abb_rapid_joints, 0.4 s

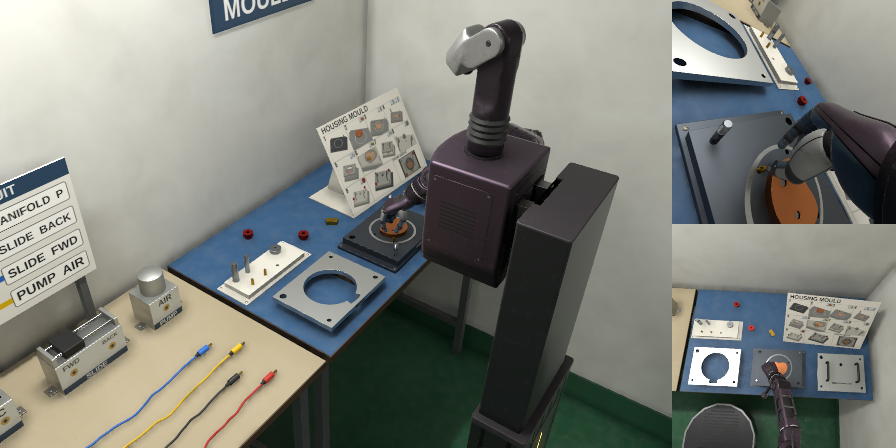R joints 12 67 -44 85 100 -24 -47, 426 -345 73, 7 3 -100, 83 55 8, 9, tips 12 24 105, 12 55 106, 5 37 62, -8 34 56, -18 33 50. Torso joints 826. Base. Camera -301 880 1070, 50 -66 -57, -80 -60 0
MoveAbsJ [12.4,66.8,-44.2,85.4,99.7,-23.6,-46.9], vmax, fine, tool0;
g_MoveTo 9.3;
Set_thumb [12.1,24.0,104.6];
Set_index [12.4,54.9,105.8];
Set_middle [5.2,37.0,62.1];
Set_ring [-8.2,33.6,55.5];
Set_little [-17.5,32.9,49.9];
Set_torso [826.1];
Set_base [0.0,0.0,0.0];

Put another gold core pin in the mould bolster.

MoveAbsJ [22.3,63.5,-47.8,97.7,59.2,-32.1,2.8], vmax, fine, tool0;
g_MoveTo 9.6;
Set_thumb [12.1,23.9,104.6];
Set_index [12.2,56.0,105.9];
Set_middle [5.1,36.9,61.4];
Set_ring [-8.3,33.7,55.1];
Set_little [-17.3,33.0,49.9];
